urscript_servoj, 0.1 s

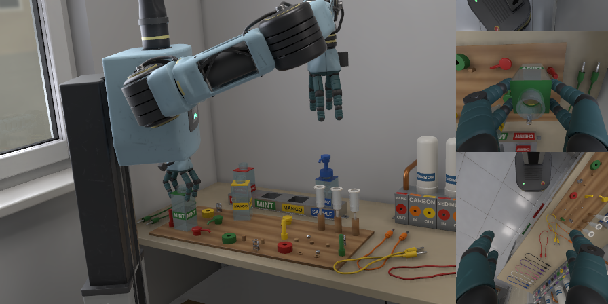R joints 109 21 -88 97 109 -96 -12, 411 -18 1257, 0 0 -100, 0 100 0, 112, tips 19 -66 131, 19 66 131, -19 66 131, -19 -66 131. L joints -53 -7 66 123 44 -90 -91, 11 490 927, 0 0 -100, -82 57 0, 50, tips 19 31 131, 19 -35 131, -19 -34 131, -19 32 131. Torso joints 857. Base. Camera 234 -1265 1482, -4 97 -24, 100 2 -8
servoj([1.9072, 0.3641, -1.5346, 1.6995, 1.9051, -1.6829, -0.2104]) # right
rq_move(0) # right
set_thumb([0.019, -0.066, 0.131]) # right
set_index([0.019, 0.066, 0.131]) # right
set_middle([-0.019, 0.066, 0.131]) # right
set_ring([-0.019, -0.066, 0.131]) # right
servoj([-0.9298, -0.1274, 1.1475, 2.1461, 0.7756, -1.5622, -1.5879]) # left
rq_move(141) # left
set_thumb([0.019, 0.031, 0.131]) # left
set_index([0.019, -0.035, 0.131]) # left
set_middle([-0.019, -0.034, 0.131]) # left
set_ring([-0.019, 0.032, 0.131]) # left
set_torso([0.857])
set_base([0.000, 0.000, 0.0000])

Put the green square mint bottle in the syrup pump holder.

servoj([-0.9384, -0.1282, 1.1618, 2.1687, 0.7902, -1.5813, -1.5811]) # left
rq_move(175) # left
set_thumb([0.019, 0.015, 0.127]) # left
set_index([0.019, -0.009, 0.125]) # left
set_middle([-0.019, -0.009, 0.124]) # left
set_ring([-0.019, 0.008, 0.124]) # left
set_base([0.000, 0.000, -0.0002])
